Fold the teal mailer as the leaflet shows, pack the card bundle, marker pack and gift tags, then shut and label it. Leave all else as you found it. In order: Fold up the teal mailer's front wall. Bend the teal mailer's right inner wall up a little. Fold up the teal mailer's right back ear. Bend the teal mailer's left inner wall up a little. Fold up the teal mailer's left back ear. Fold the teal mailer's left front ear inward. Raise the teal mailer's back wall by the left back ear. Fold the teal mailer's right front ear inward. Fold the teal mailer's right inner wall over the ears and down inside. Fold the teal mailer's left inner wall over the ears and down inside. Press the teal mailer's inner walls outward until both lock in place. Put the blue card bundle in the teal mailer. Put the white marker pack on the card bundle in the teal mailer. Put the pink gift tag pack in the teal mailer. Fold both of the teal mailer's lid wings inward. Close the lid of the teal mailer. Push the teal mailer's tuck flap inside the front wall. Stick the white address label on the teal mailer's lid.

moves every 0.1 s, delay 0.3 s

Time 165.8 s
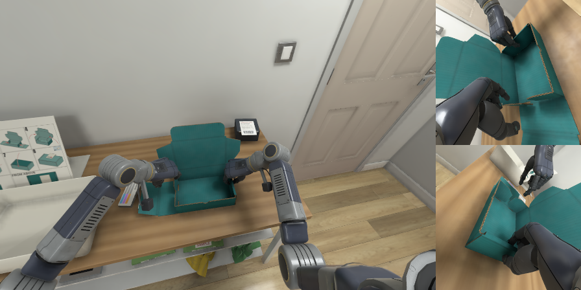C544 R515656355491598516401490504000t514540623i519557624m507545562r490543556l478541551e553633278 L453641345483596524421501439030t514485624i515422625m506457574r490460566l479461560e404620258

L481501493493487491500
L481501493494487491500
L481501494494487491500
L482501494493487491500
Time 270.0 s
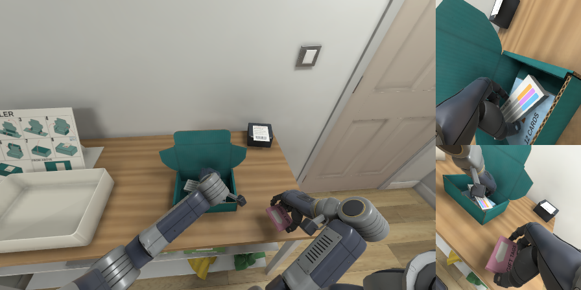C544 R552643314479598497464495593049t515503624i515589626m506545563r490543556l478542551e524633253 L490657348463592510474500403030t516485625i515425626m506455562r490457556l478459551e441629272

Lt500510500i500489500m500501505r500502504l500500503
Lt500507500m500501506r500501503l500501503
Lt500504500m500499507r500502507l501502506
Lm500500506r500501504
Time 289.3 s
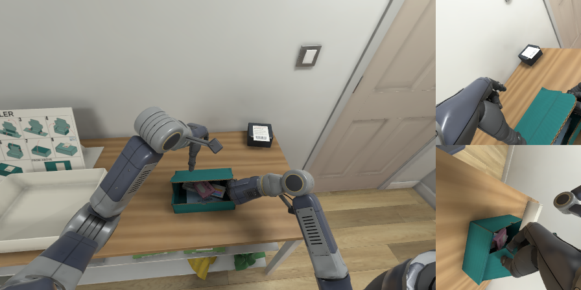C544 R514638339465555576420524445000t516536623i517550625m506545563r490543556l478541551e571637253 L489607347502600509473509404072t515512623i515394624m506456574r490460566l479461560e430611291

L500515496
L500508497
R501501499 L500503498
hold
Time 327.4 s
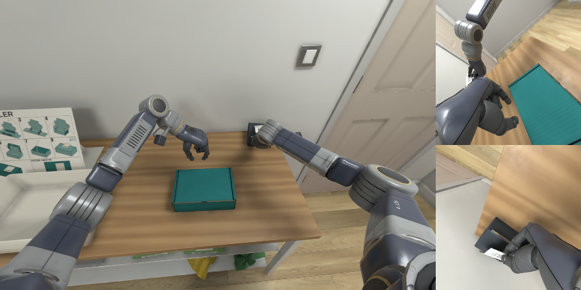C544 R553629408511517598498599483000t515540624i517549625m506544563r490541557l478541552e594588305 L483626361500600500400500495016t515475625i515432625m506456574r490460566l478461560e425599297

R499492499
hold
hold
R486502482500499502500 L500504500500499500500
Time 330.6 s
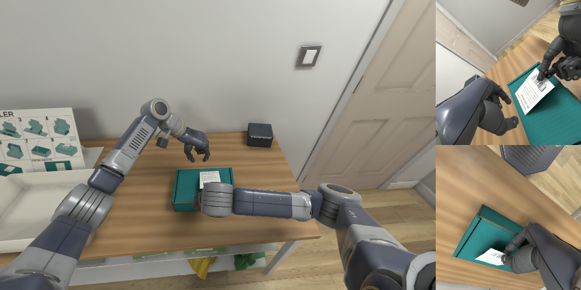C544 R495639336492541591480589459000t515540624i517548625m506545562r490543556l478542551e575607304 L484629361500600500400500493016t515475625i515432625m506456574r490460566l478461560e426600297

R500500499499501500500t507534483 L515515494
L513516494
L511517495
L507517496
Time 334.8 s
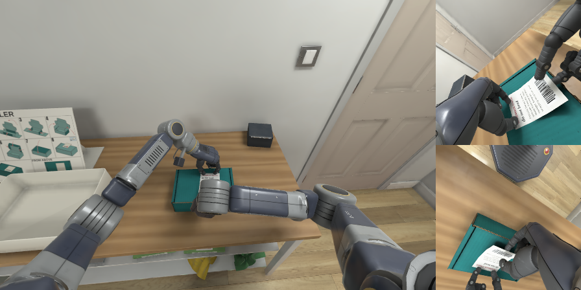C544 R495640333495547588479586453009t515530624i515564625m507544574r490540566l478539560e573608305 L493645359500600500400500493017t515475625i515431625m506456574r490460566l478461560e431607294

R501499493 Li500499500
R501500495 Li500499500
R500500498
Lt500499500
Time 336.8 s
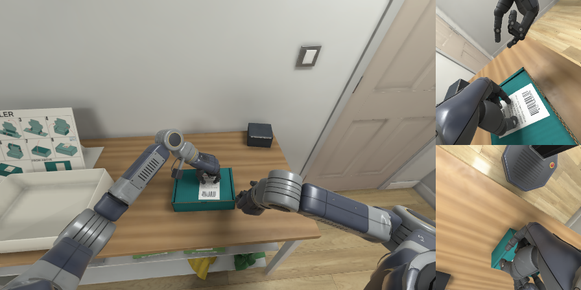C544 R534628333495547588479586453009t515530624i515564625m507544574r490540566l479539560e607602283 L494645345500600500400500493016t515475624i515432626m506456574r490460566l478461560e425614286

L500500481
L499497483
L499482489
L496468496
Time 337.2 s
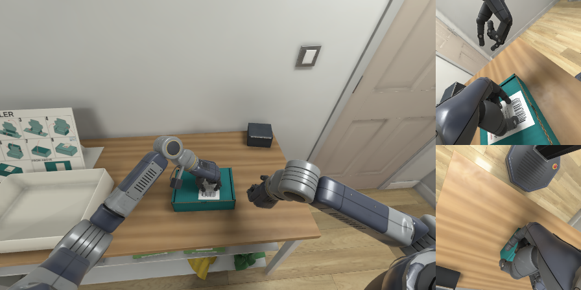C544 R537627334495547588479586453009t515530624i515564625m507544574r490540566l479539560e610600279 L494645337500600500400500493016t515475624i515431626m506456574r490460566l478461560e424618282

L486466499
L475472498
L467480497
R499499499 L462485497e481495494
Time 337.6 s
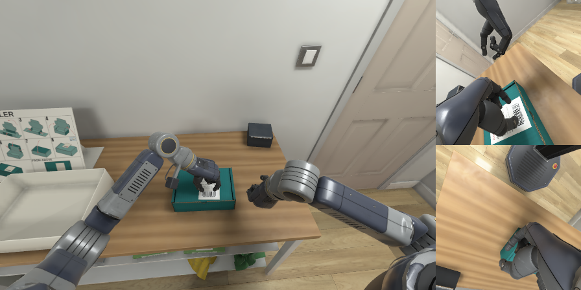C544 R537627334495547588479586453009t515530624i515564625m507544574r490540566l479539560e610600279 L491634336500600500400500493016t515475624i515431626m506456574r490460566l478461560e422615283

L461487498
L462488498
L462488497
L464489497
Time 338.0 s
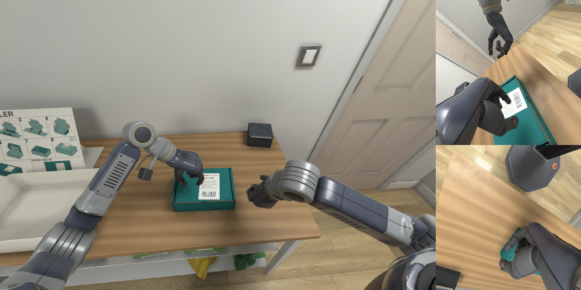C544 R537627334495547588479586453009t515530624i515564625m507544574r490540566l479539560e610600280 L476627335500600500400500493016t515475624i515431626m506456574r490460566l478461560e414613280

L478493498
hold
hold
L501500499
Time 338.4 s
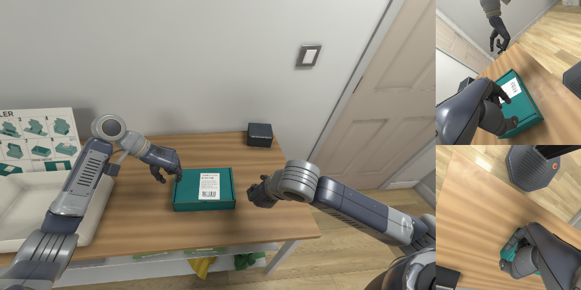C544 R537627334495547588479586453009t515530624i515564625m507544574r490540566l479539560e611600280 L462622334500600500400500493016t515475624i515431626m506456574r490460566l478461560e409612277

hold
hold
hold
hold
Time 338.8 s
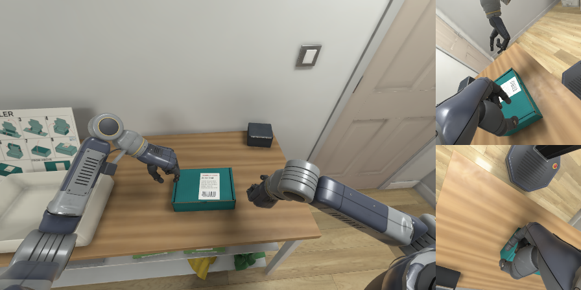C544 R537627334495547588479586453009t515530624i515564625m507544574r490540566l479539560e610600280 L462622334500600500400500493016t515475624i515431626m506456574r490460566l478461560e409612277

hold
hold
hold
hold
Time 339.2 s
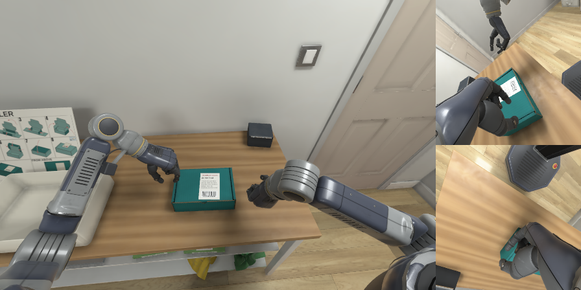C544 R537627334495547588479586453009t515530624i515564625m507544574r490540566l479539560e610600280 L462623334500600500400500493016t515475624i515431626m506456574r490460566l478461560e409612277

hold
hold
hold
hold
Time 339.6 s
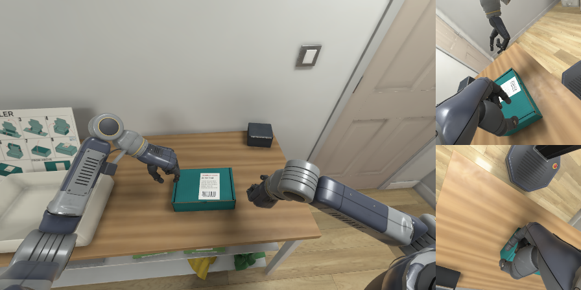C544 R537627334495547588479586453009t515530624i515564625m507544574r490540566l479539560e610600280 L462623334500600500400500493016t515475624i515431626m506456574r490460566l478461560e409612277

done
